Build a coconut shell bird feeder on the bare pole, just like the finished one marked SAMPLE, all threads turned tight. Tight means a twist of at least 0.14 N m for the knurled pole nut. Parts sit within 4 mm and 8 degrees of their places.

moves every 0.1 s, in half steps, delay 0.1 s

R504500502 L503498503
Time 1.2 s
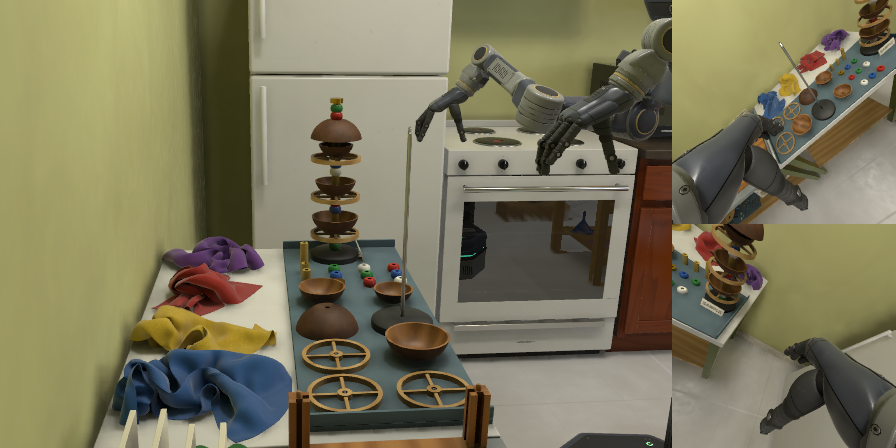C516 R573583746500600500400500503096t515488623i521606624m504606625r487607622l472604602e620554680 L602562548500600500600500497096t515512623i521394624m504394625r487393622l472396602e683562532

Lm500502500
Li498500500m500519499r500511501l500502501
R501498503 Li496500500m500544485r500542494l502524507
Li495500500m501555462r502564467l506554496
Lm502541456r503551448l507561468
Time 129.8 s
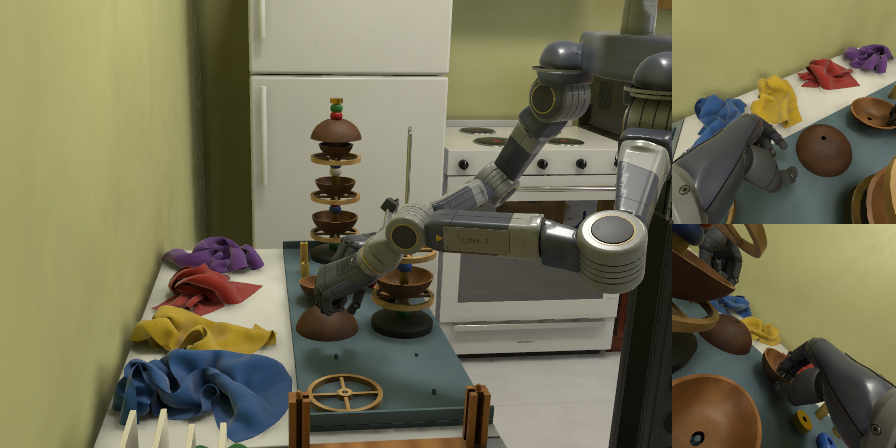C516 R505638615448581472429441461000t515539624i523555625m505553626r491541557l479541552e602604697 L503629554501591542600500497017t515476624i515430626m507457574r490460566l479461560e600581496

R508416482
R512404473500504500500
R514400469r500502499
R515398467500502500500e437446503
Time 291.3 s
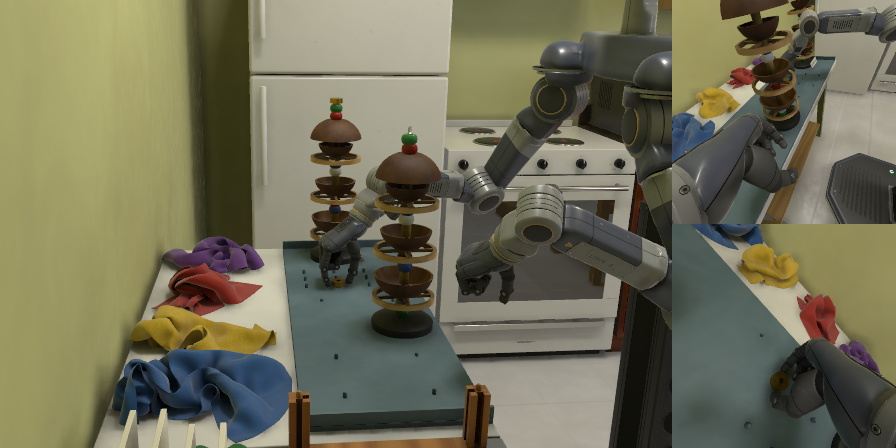C516 R504644630500600500408500462020t515523624i516571625m506543574r490540566l478539559e591605686 L568616542526591533579500438019t515477625i516429625m506457574r490460566l478461560e641606508

hold
hold
hold
Rt500504500i499495500
hold
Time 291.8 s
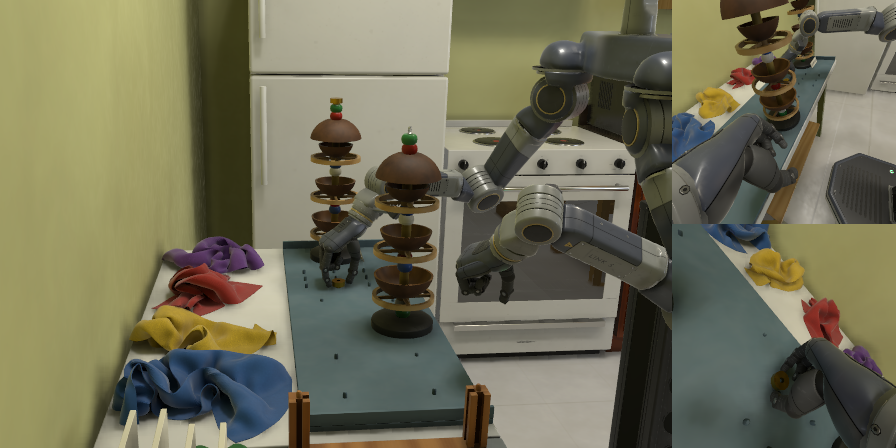C516 R504644630500600500409500458019t515523624i516571625m506543574r490540566l478539559e591605687 L568616542526591533579500438019t515477625i516429625m506457574r490460566l478461560e641606508

Ri500495500
Rt500503501i500499500
R502498501t500503501
Rt500504500
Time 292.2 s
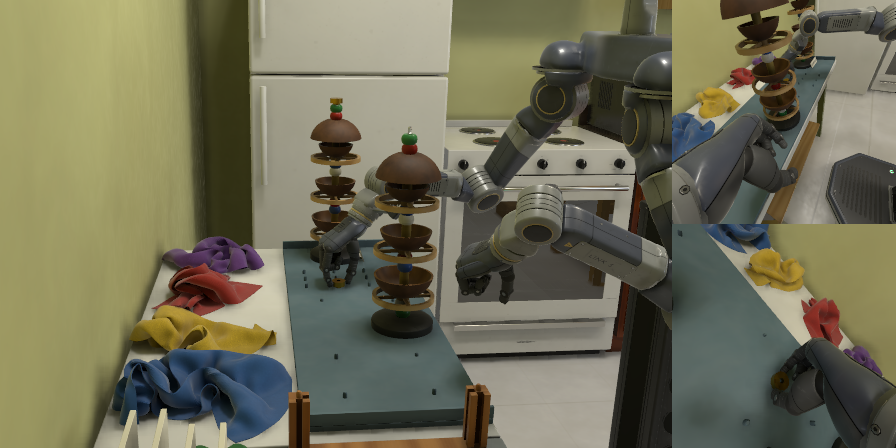C516 R504644630500600500409500458014t515527625i515568626m506543574r490540566l478539559e590605687 L568616542526591533579500438019t515477625i516429625m506457574r490460566l478461560e641606508

Rt500503499i500495499
Rt500507498i501489498m500500498r500501498l501500499
Rt501512497i502484496m500500497r500500497l501500497
Rt501514496i503484495m500500497
Rt501515496i502484496m500500497r500500497
Rm500500497r500500497l500500498
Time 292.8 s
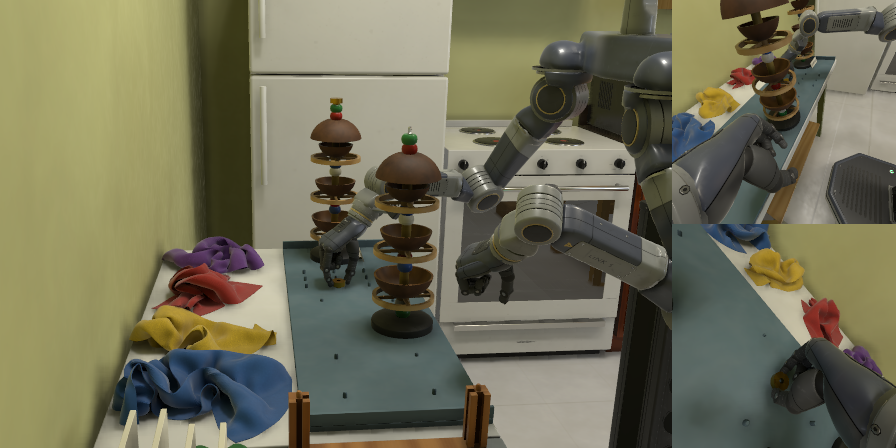C516 R504644630500600500409500458011t515528624i515566625m507543571r491540563l479539556e590605687 L568616542526591533579500438019t515477625i516429625m506457574r490460566l478461560e641606508

Rm500500497l500500498
Rm500500497r500500497l500501498
hold
R502496501i503484495m500500497r499501497l500501498 L502494501
R502484501e495482502 L502484501e499482493
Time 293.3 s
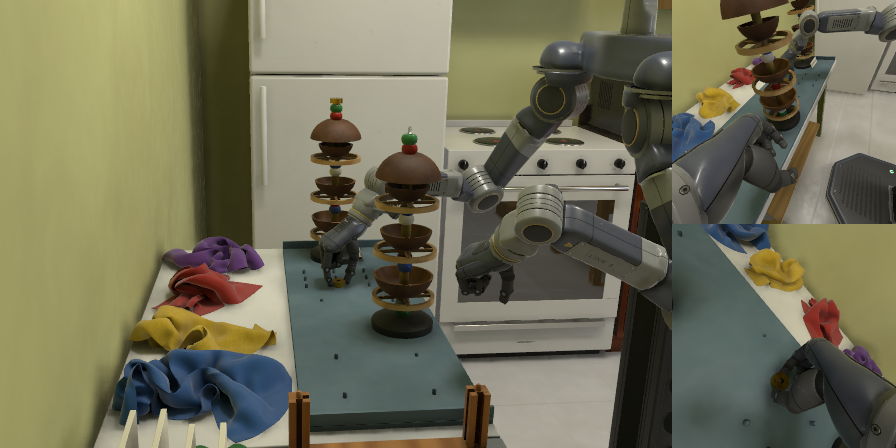C516 R504644630500600500409500458011t515529624i515566626m507543567r491540559l479540554e590605687 L568616542526591533579500438019t515477625i516429625m506457574r490460566l478461560e641606508

R502468501m500500497l500501498e497466503 L504470502e500466496
R504456502e497456501 L504458502e499456497
R504448500m500501498r500501499e496454500 L504448502e493454495
R502448501e496456500 L502448501e493454495
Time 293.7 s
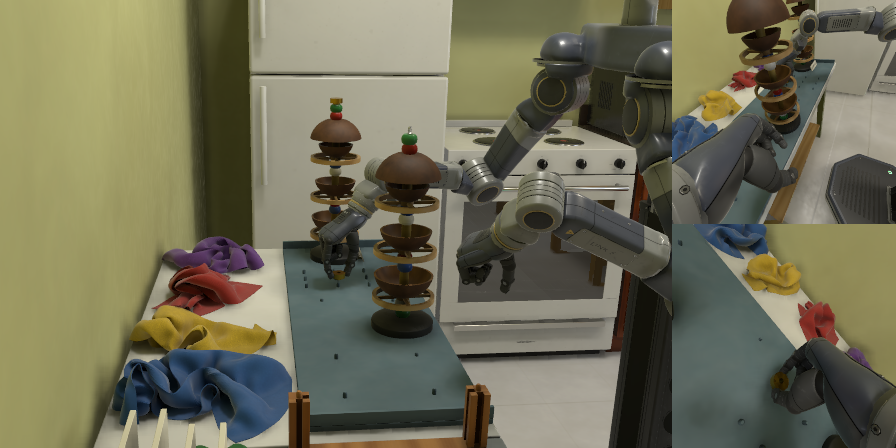C516 R504638630500600500409500458011t515528625i516565626m507543564r490541557l478541552e590599687 L568610542526591533579500438019t515477625i516429625m506457574r490460566l478461560e642600507

R500454500e496458498 L502456501e496458498
R502458501m500501500r500501499e496458498 L502458501e496458498
R502458501e498458499 L502460501e498458499
R502458501e498458499 L502458501e498458499
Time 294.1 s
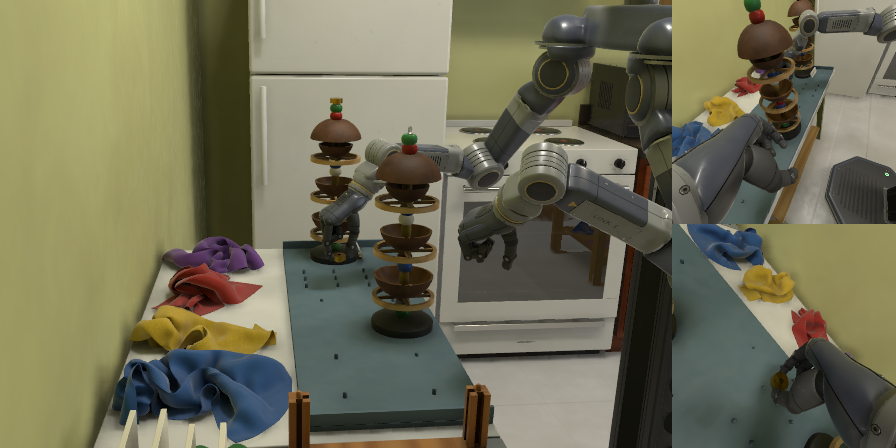C516 R504628630500600500409500458012t515528625i516565626m507544563r490542557l478541552e590590687 L568599542526591533579500438019t515477625i516429625m506457574r490460566l478461560e641590506

R502458501e498458499 L502458501e498458499
R502460501e498458499 L502460501e498458499
R502464501e500458500 L502464501e499460502
R504474502e501464498 L502476501e502468505
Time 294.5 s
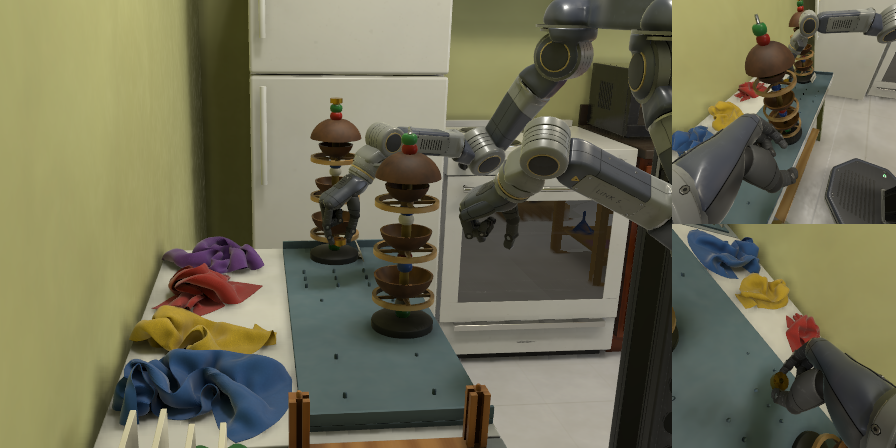C516 R504619630500600500409500458012t515528625i516565626m507545563r490542556l478541551e590581687 L568590542526591533579500438019t515477625i516429625m506457574r490460566l478461560e641581506

Re501482498 L504490502
hold
hold
hold
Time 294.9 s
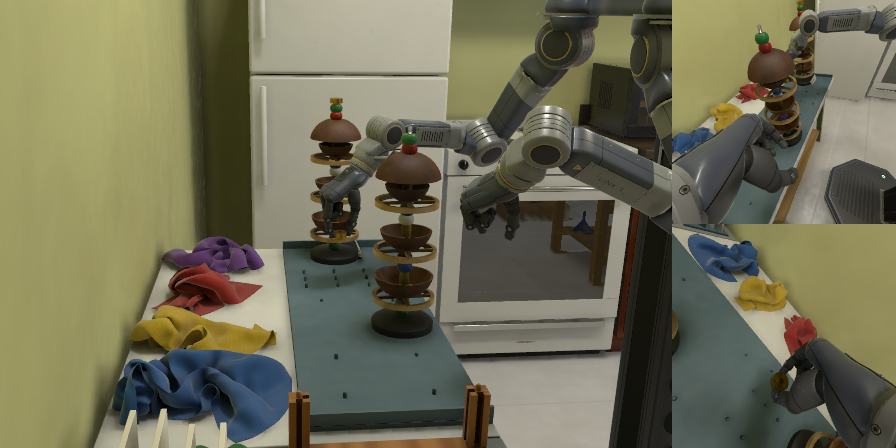C516 R504616630500600500409500458012t515528625i516565626m507545563r490542556l478541551e590576687 L568588542526591533579500438019t515477625i516429625m506457574r490460566l478461560e642577507

hold
R503488493500494500500
R506474485500490500500t502515496r500501500
R510454472500482500500 L502498501
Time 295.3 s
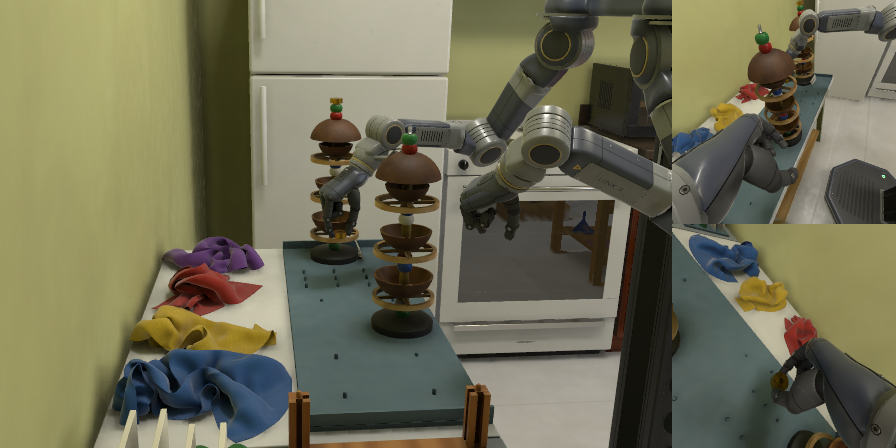C516 R504615630500600500410500456012t515528625i516565626m507545563r490542556l478541551e590576687 L568587542526591533579500438019t515477625i516429625m506457574r490460566l478461560e642577507

R513436462500474500500
R515422452500468500500
R516414448500466500500
R517410446500464500500e442450498
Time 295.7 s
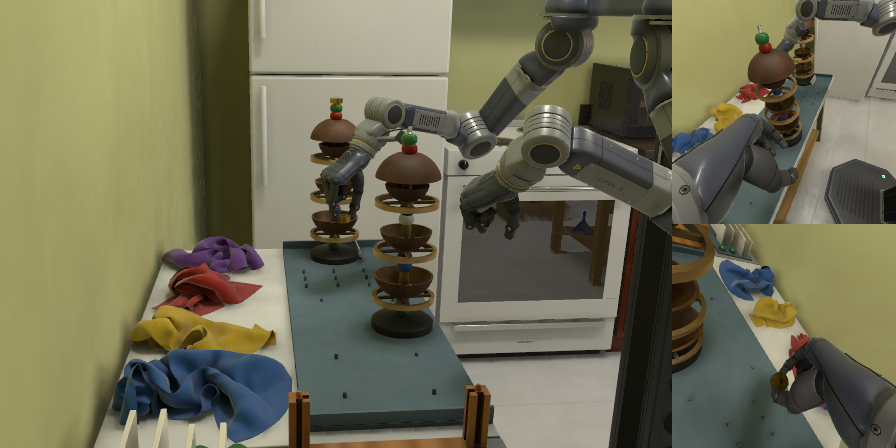C516 R506602622500600500419500441012t516528625i516565626m507545563r490543556l478541551e583571688 L568587542526591533579500438019t515477625i516429625m506457574r490460566l478461560e642577507

R515408447500464500500e440444493
R515406447498464499500e441444485
R516408450498466499500e444444479
R518410449500466500500
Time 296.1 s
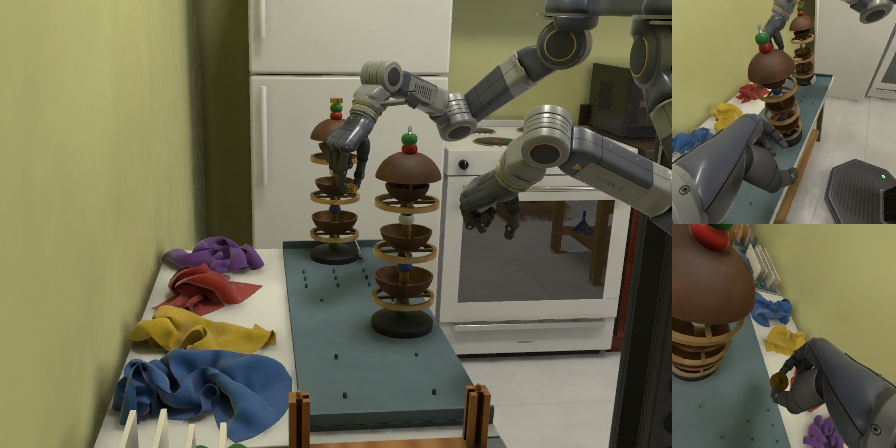C516 R509583610500600500438500421012t516528625i516565626m507545563r490543556l478541551e571560686 L568587542526591533579500438019t515477625i516429625m506457574r490460566l478461560e642577507

R521410448500464500500
R529414445498464499500
R536422444498464499500
R543430442500464500500
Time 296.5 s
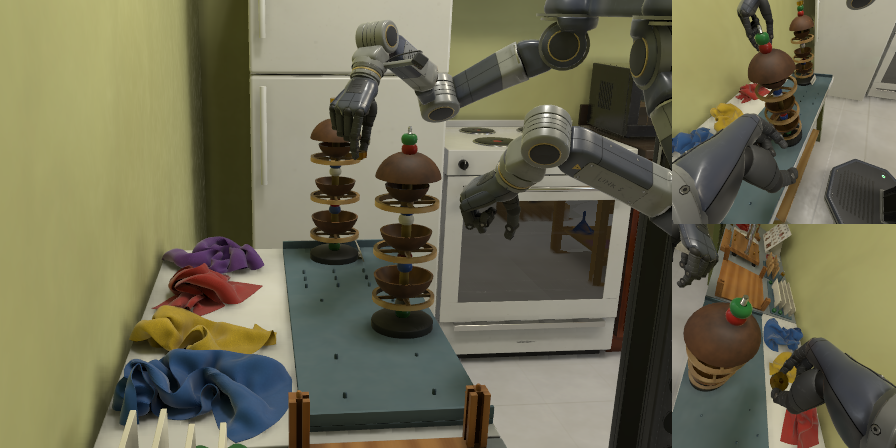C516 R513564598500600500461500408012t516528625i516565626m507545563r490543556l478541551e560548680 L568587542526591533579500438019t515477625i516429625m506457574r490460566l478461560e642577507

R550434441500464500500e470452454
R551442444500468500500e476456456
R546452450500472500500
R535466465498480499500
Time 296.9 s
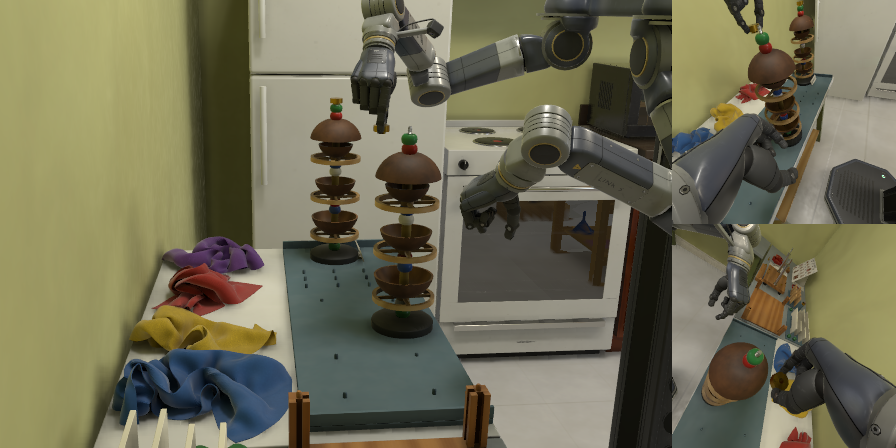C516 R523549585499600500487500401012t516528625i516565626m507545563r490543556l478541551e554538670 L568587542526591533579500438019t515477625i516429625m506457574r490460566l478461560e642577507

R524478480498486499500
R511490494
hold
hold
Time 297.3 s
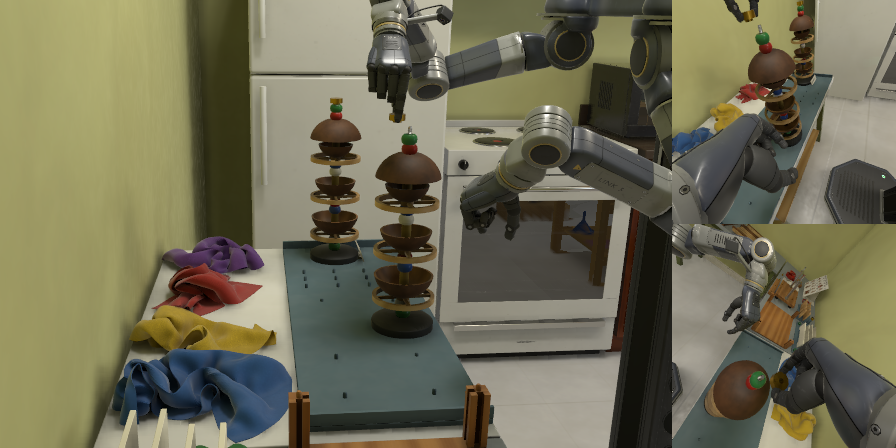C516 R528544579500600500498500400012t516528625i516565626m507545563r490543556l478541551e552535665 L568587542526591533579500438019t515477625i516429625m506457574r490460566l478461560e642577507

hold
hold
hold
hold
Re497484507
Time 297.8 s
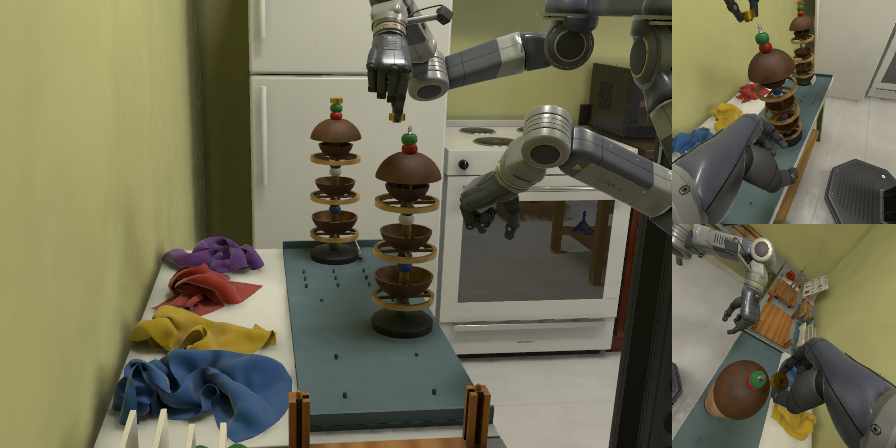C516 R528544579500600500498500400012t516528625i516565626m507545563r490543556l478541551e552535665 L568587542526591533579500438019t515477625i516429625m506457574r490460566l478461560e642577507

R502498501e496462524
Re495442535
R503498503500500500500e498440534
Re500442529
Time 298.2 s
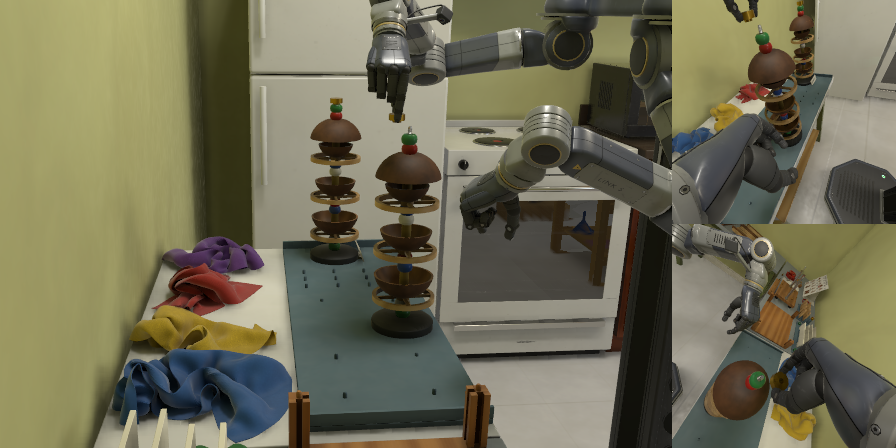C516 R528545579500600500498500400012t516528625i516565626m507545563r490543556l478541551e551527670 L568587542526591533579500438019t515477625i516429625m506457574r490460566l478461560e642577507

Re502436525
Re507432525
Re507438514
hold
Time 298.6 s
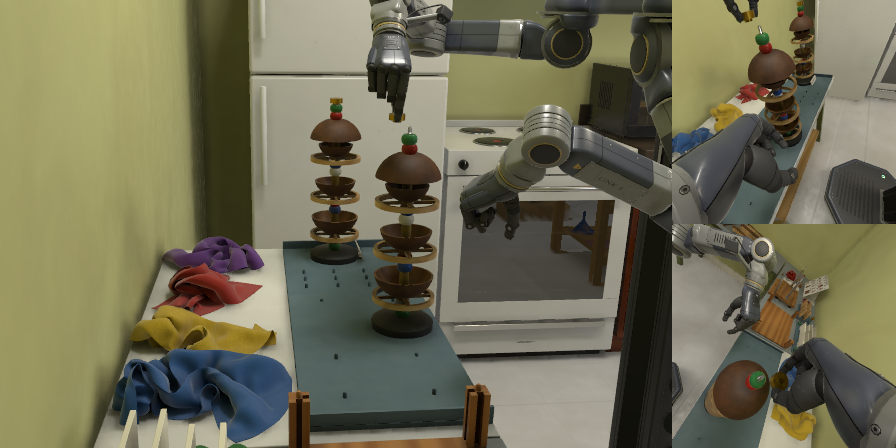C516 R528544579500600500498500400012t516528625i516565626m507545563r490543556l478541551e552513675 L568587542526591533579500438019t515477625i516429625m506457574r490460566l478461560e642577507

hold
hold
hold
hold
R512500503
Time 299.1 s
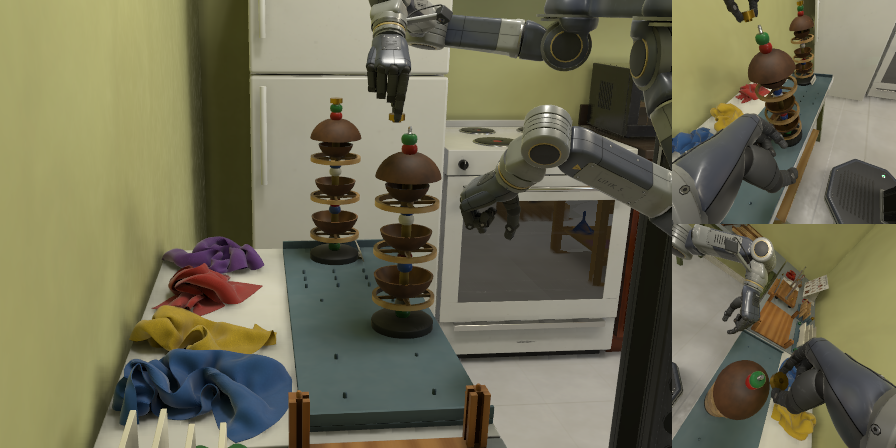C516 R528544579500600500498500400012t516528625i516565626m507545563r490543556l478541551e552509676 L568587542526591533579500438019t515477625i516429625m506457574r490460566l478461560e641578507

R521500503
R526498501
R526500501
R519502502e502494505
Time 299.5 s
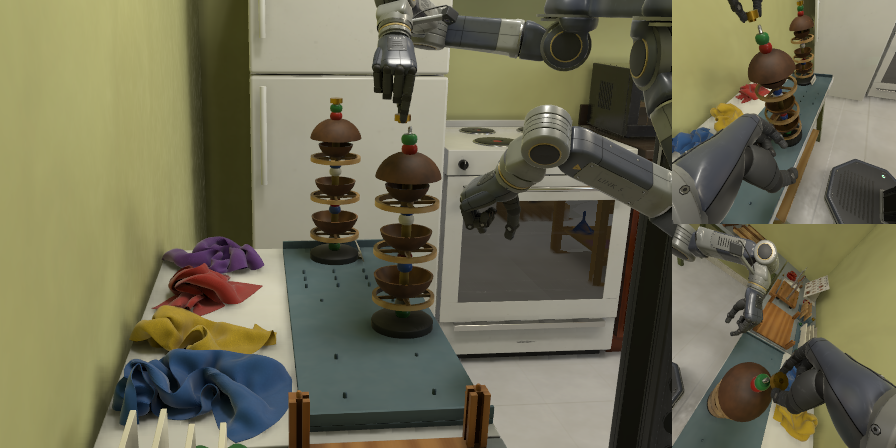C516 R532545579500600500498500400012t516528625i516565626m507545563r490543556l478541551e553509677 L568587542526591533579500438019t515477625i516429625m506457574r490460566l478461560e642578507

R513506501
R508508501
R504510502
R501508503
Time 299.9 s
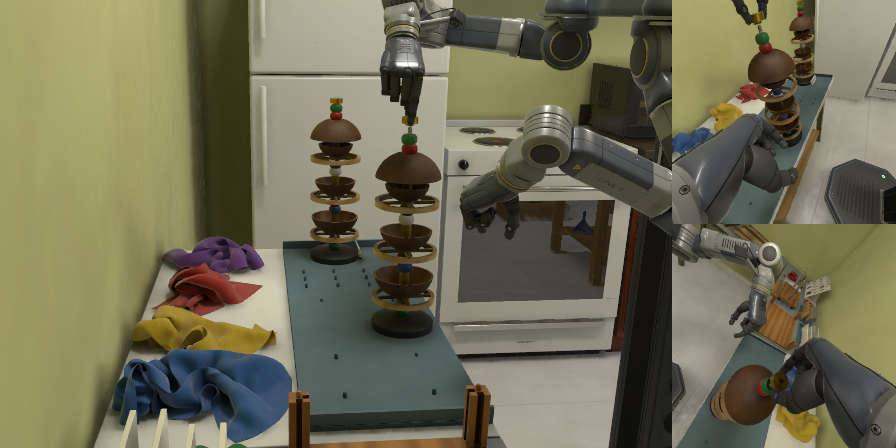C516 R534546579500600500498500400012t516528625i516565626m507545563r490543556l478541551e553509678 L568587542526591533579500438019t515477625i516429625m506457574r490460566l478461560e642577507

R501506503t502516496i501486496
R502504501
hold
hold
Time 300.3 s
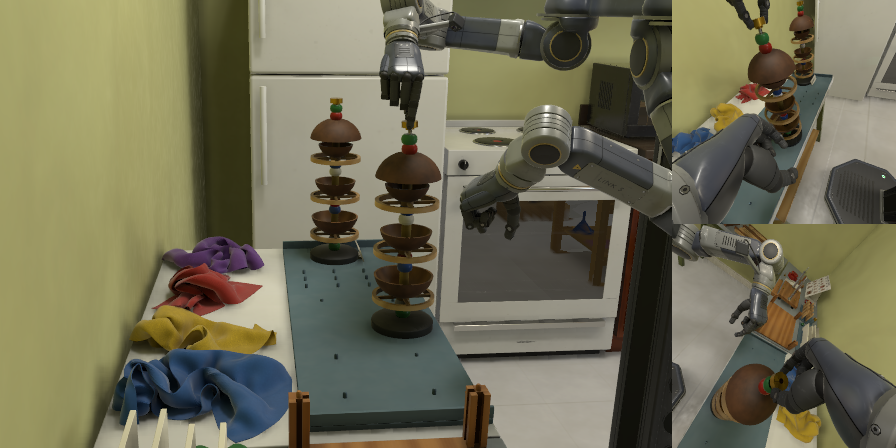C516 R534548579500600500498500400012t516528625i515565626m507545563r490543556l478541551e553510678 L568587542526591533579500438019t515477625i516429625m506457574r490460566l478461560e642577507

hold
R502502501
R502506501
hold
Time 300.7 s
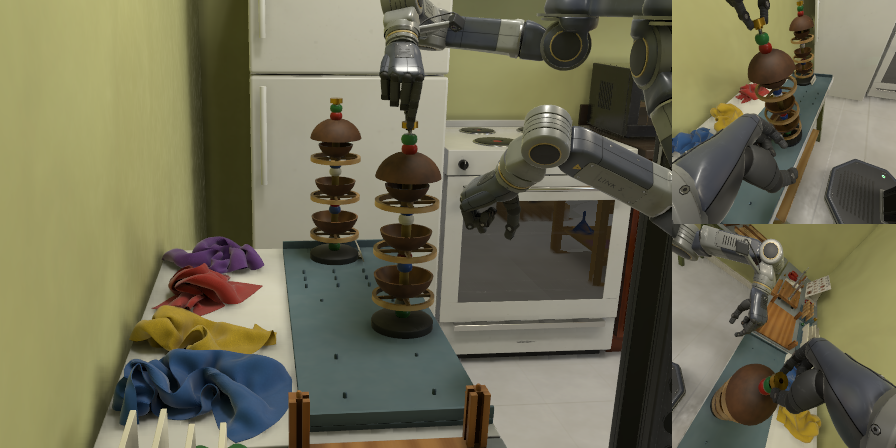C516 R534548579500600500498500400012t517528625i515565626m507545563r490543556l478541551e553510678 L568587542526591533579500438019t515477625i516429625m506457574r490460566l478461560e642577507

hold
R502502501
hold
R502500501500506500500t500518494i503485495
R502500501500536500500t500519494i503483495
